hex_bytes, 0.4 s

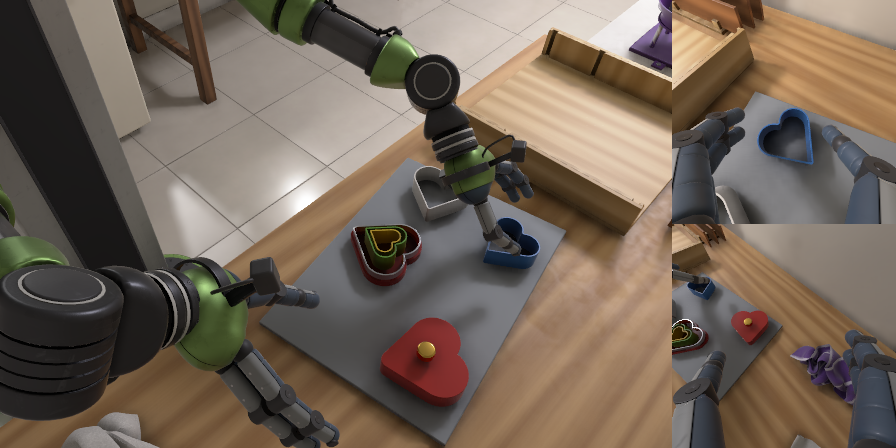R -22 479 236, 71 70 -2, 8 -11 -99, 126, tips 0 -75 146, 12 74 147, -12 74 147. L 270 629 540, 69 71 -13, -27 8 -96, 85, tips 0 52 145, 12 -51 147, -12 -51 147. Camera 709, 0 77 64, 100 0 0

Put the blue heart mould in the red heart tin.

8008008008008008000008008008008008008008008008007FA80A8038188147F4524800800800800800800800800800
